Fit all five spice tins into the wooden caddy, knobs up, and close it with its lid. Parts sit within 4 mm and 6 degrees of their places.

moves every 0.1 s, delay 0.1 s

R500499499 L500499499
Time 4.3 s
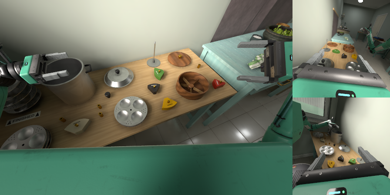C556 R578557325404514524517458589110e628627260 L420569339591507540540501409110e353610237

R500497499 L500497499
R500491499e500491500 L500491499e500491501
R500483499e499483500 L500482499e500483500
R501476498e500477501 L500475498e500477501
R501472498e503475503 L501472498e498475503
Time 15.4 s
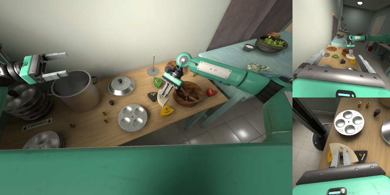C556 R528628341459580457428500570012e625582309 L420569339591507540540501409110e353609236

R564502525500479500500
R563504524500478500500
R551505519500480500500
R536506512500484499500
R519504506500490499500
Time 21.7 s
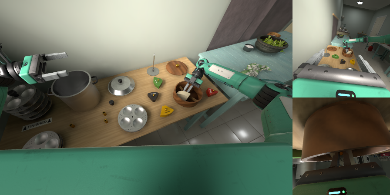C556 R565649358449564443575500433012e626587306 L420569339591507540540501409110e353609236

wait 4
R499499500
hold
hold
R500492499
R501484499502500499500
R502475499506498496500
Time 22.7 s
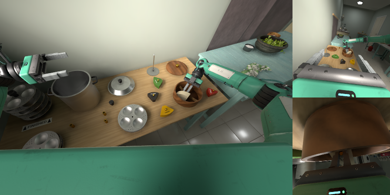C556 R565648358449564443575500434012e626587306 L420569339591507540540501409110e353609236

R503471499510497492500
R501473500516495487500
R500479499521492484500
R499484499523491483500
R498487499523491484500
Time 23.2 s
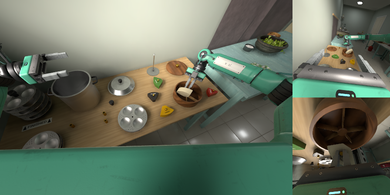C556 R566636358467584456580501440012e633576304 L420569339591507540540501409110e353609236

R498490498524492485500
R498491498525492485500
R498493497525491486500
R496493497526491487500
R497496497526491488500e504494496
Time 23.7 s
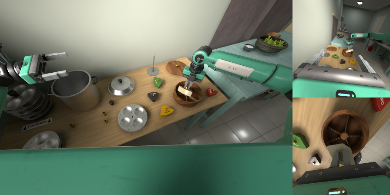C556 R564631358498600496589500454012e637568301 L420569339591507540540501409110e353609236

R497496497527492488500e503496497
R497498496527492489500e502501497
R496500495526491490500
R496501496522493493500
R497501496517495495500
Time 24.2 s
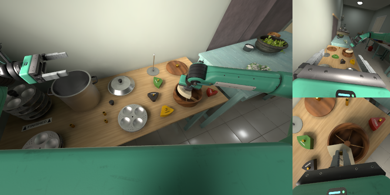C556 R562630356515588544595500468012e640568298 L420569339591507540540501409110e353609236

R499500498509497497500
R500499499503499499500
hold
hold
R500501500499500500500
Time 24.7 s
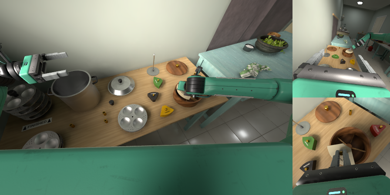C556 R561630355516580558596500473012e640570297 L420569339591507540540501409110e353609236

R500503500497501501500
R501507500
R501511499498500500500
R500518499499500500500
R500524499
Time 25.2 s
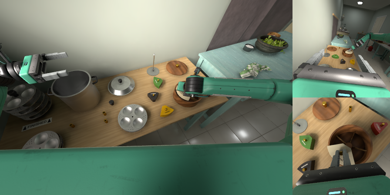C556 R561634356516582555596499472012e639571298 L420569339591507540540501409110e353609236

R500527499e496510502
R501525499e496509502
R500519499e496508502
R500514499
R500507499
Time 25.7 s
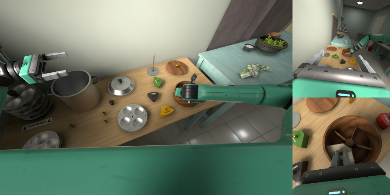C556 R561647356516582555596499472012e638576299 L420569339591507540540501409110e353609236

hold
hold
R500501498500500500512
hold
hold
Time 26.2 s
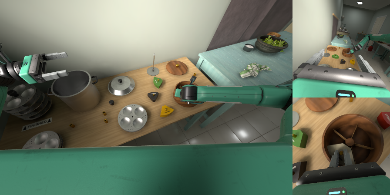C556 R561648356517582555596499472024e637577299 L420569339591507540540501409110e353609236

hold
R500496499
R500488500
R498478498500500500510
R495470493499501500500
R486472484498501501500e494490509
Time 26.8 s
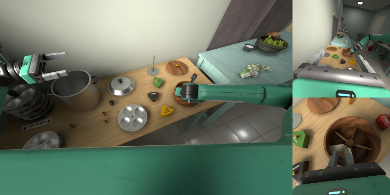C556 R561644355516582555596500472034e638576298 L420569339591507540540501409110e353609236

R473481474496502501500
R464490466496503501500
R460496463496503502500
R461501462495502502500e466516525
R462504462495502501500e462516526
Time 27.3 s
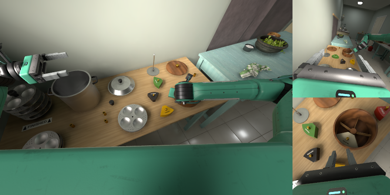C556 R546635342516585549595500468034e629577307 L420569339591507540540501409110e353609236

R467508467496503501500
R476511476496502501500
R487510486497501501500
R495505493499501501500
R500501498
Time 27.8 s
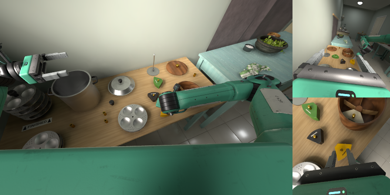C556 R531640327516589542594499465034e614585316 L420569339591507540540501409110e354609236

hold
hold
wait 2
R502500500
hold
hold
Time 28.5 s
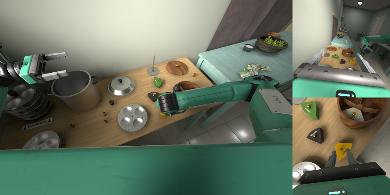C556 R531640327516589542593500464034e614586316 L420569339591507540540501409110e353609236

hold
R502507503
R504516506
R504520507
R503519505
R501514502
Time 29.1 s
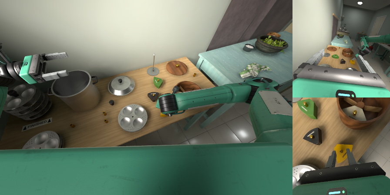C556 R532646330516589542593500464034e615588315 L420569339591507540540501409110e353609236

R501509500
R501505499
hold
hold
R500498499500499500466
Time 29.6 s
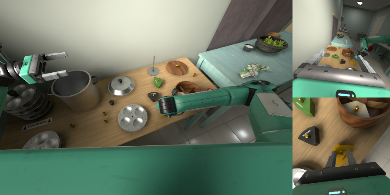C556 R532651330516589542593500464034e615590314 L420569339591507540540501409110e353609236

hold
hold
hold
hold
hold
R501488500e501492503
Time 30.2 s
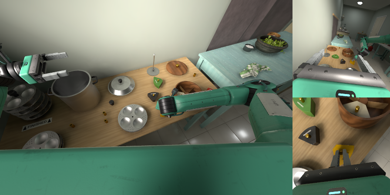C556 R532651330516589542594500465012e615590314 L420569339591507540540501409110e353609236

R502475501500499501500e503484504
R505464505500491501500
R509461510500482500500
R513466515500474500500
R515476517500470500500
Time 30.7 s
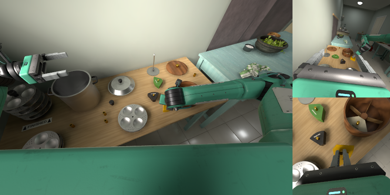C556 R534636334508589544598500482012e621580313 L420569339591507540540501409110e353609236

R516483519500468501500e540472470
R517486520500467501500e536473468
R519489521500467501500e533475467
R519491520500468501500
R519493520500469501500
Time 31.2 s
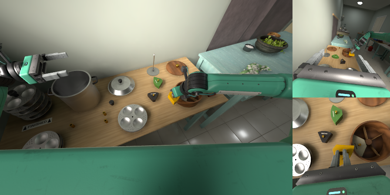C556 R543628344482589541592501540012e640565298 L420569339591507540540501409110e353609236

R519495519500470500500
R518496518501471500500
R517497517501472500500
R518498517500472500500
R518499516500472500500
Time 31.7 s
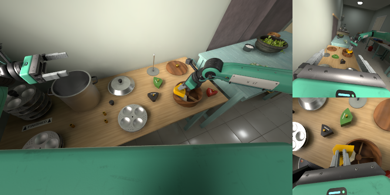C556 R553626354463589526559501581012e648560288 L420569339591507540540501409110e353609236

R518499516501471501500
R519500516501470501500e495499508
R520501517500469500500e491500514
R521502518500468500500
R520504517500467500500
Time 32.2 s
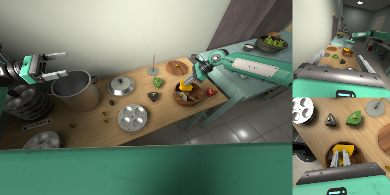C556 R563627364455589503509501600012e646560290 L420569339591507540540501409110e353609236

R520505515501467500500
R519506514501467500500
R518507512501469500500
R513508508500474500500
R508508505500481500500
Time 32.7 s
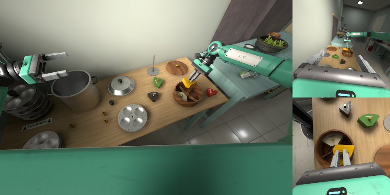C556 R573630372460589478453501588012e638564301 L420569339591507540540501409110e353609236

R504505502501490500500
hold
hold
hold
hold
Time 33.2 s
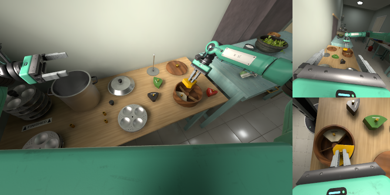C556 R575633373464589474442500581012e634565305 L420569339591507540540501409110e353609236

hold
hold
R499498499
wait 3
R502504500
R503510501500499500500
R502518500
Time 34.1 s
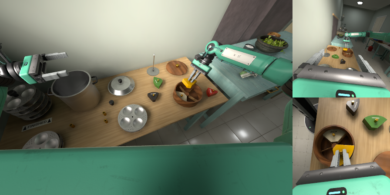C556 R574633373464589474442500581012e634566305 L420569339591507540540501409110e353609236

R501523499
R501526499e493509506
R501525499
R500520499
R500514499
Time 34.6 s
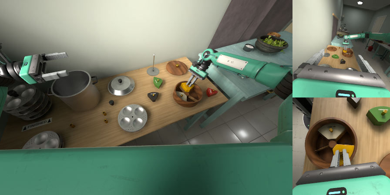C556 R575645373464589473441500581012e632570306 L420569339591507540540501409110e353609236

R500507499
hold
hold
hold
R500502499500500500512
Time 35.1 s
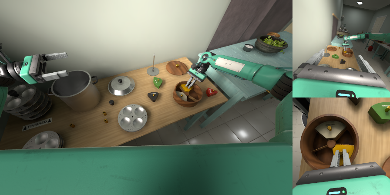C556 R575649374464589473441500581012e631572307 L420569339591507540540501409110e353609236

hold
hold
R500501499
R500500499
R500492499
R500483499500500500510
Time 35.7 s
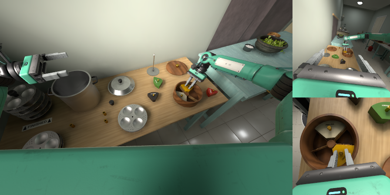C556 R575649373464589473441500581024e631572307 L420569339591507540540501409110e353609236

R496473498500501500500
R488470496
R472476492499502502500
R458485488498504503500
R451493486497505503500e490499510
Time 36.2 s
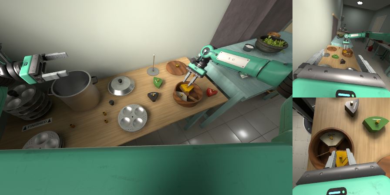C556 R567637371461588473444500583034e632568306 L420569339591507540540501409110e353609236

R450495487498504503500
R450497487499504503500
R450498486499504503500
R451500486498504503500
R450501486498504503500
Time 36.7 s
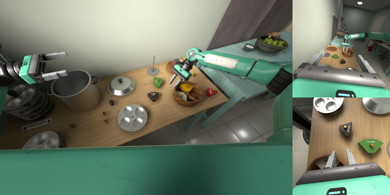C556 R540635365455585474450500587034e627569311 L420569339591507540540501409110e353609236

R450504486498504503500
R453506487499504503500e480507513
R463508490499504503500e483508510
R475509492499503503500e488509506
R488506495e493507503
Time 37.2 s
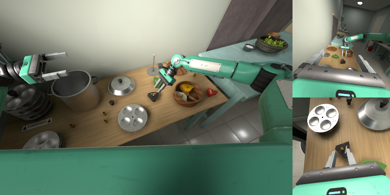C556 R517639359449582475456501590034e618573317 L420569339591507540540501409110e354609236

Re498502501
hold
hold
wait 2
R502500499
hold
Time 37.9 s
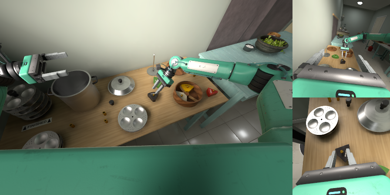C556 R515640358448582475457501590034e616574318 L420569339591507540540501409110e353609236

hold
hold
R498507498501501500500
R495515496
R494519495
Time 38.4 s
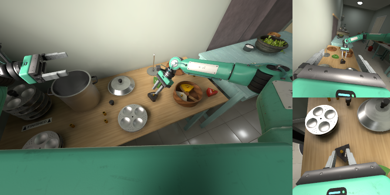C556 R514642358448582476458500591034e616574318 L420569339591507540540501409110e353609236

R496518497
R498515498
R500509498
R501504499
hold
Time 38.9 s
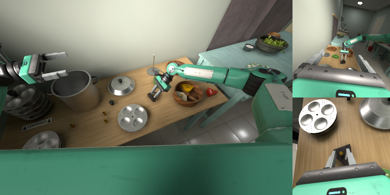C556 R512650357448582476458500591034e614579318 L420569339591507540540501409110e353609236

hold
R501499499500500500466
hold
hold
hold
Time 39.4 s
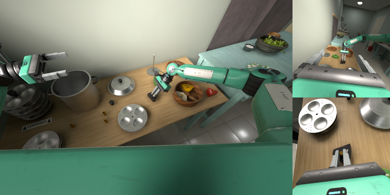C556 R513650357448582476458500591012e614579318 L420569339591507540540501409110e353609236

hold
hold
R502489499500501500500
R504478499500504500500
R509472500501514500500
R513472500501525500500
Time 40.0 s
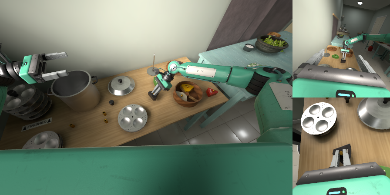C556 R514644357447582478462500593012e616577317 L420569339591507540540501409110e353609236

R518476500500530500500e530478482
R520481500500531500500e527478482
R522486500500532500500
R523488499500532500500
R524489499500531500500
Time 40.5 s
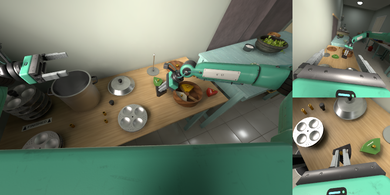C556 R523634357444582510517499599012e631566308 L420569339591507540540501409110e353609236

R524491499500531500500
R525493499499531500500
R527494499500532500500
R528494498500532500500
R528495498500532500500
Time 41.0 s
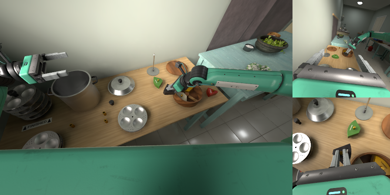C556 R537630357458582539567500574012e641564298 L420569339591507540540501409110e353609236

R529496498500532499500e506505491
R529497497500532499500e504504494
R530497496500533500500e502504496
R529498495500533500500
R529498495500532500500
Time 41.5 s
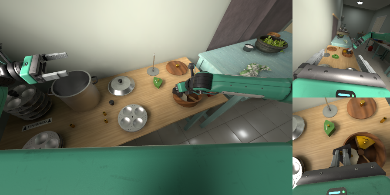C556 R552629356486582556597500524012e644567292 L420569339591507540540501409110e353609236

R529499495500532499500
R528500494500532499500
R527501493500532499500e493503509
R526501493500532500500
R525502493500532500500
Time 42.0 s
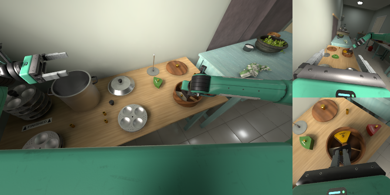C556 R567629353519582554594500467012e643570293 L420569339591507540540501409110e353609236

R523503493500532499500
R521504493500531499500
R515504494500526500500
R510505495500518500500
R505502497500510500500
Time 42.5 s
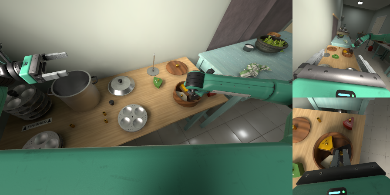C556 R576631350543582538567500426012e639574297 L420569339591507540540501409110e353609236

hold
R500499499
hold
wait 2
R500503499500499500500
R499508499
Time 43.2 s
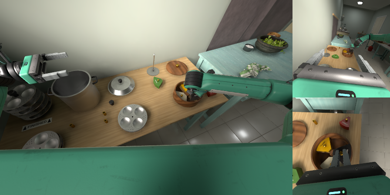C556 R578632350546582534560500420012e639575298 L420569339591507540540501409110e353609236

R499516499500499500500e497504502
R500523499e496507502
R501526499e496509501
R500526499
R500520499
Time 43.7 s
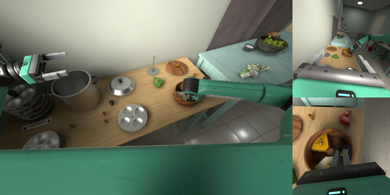C556 R577643350546582535561499421012e637578298 L420569339591507540540501409110e353609236

R500514498
R501506499
hold
hold
R500501500
R500501500500500500512
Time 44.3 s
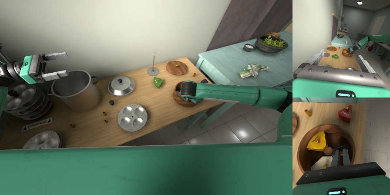C556 R577648350545582535561500421012e637581298 L420569339591507540540501409110e353609236

hold
hold
hold
R501498498
R501491499
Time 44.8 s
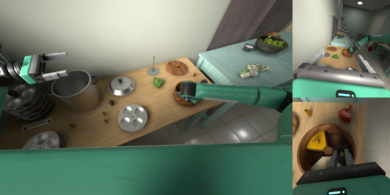C556 R577649350546582535561500421024e636581298 L420569339591507540540501409110e353609236

R501482500500500500510
R505474501500498500500
R511471503501494500500
R523478508501489500500
R535486513500485500500
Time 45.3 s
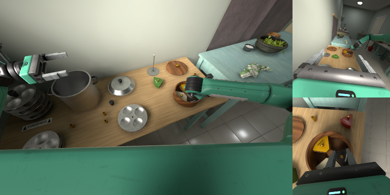C556 R580638351543582538566500425034e640577296 L420569339591507540540501409110e353609236

R543493515500482500500
R546496516501481500500e528480456
R547500516501481500500e524481457
R546502515501482500500
R544504514501482500500
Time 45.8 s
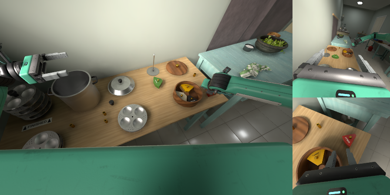C556 R603635359529581550587500450034e654566275 L420569339591507540540501409110e353609236

R539507513501482500500
R529509510501485500500
R517509505501490500500
R507506502500495500500
R502502500500498500500
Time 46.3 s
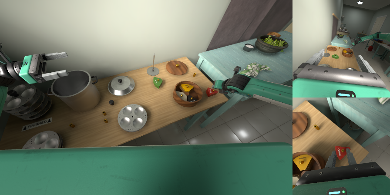C556 R619640365516581557596500473034e659563261 L420569339591507540540501409110e353609237

hold
hold
hold
R499499499
R498499499
R497499499
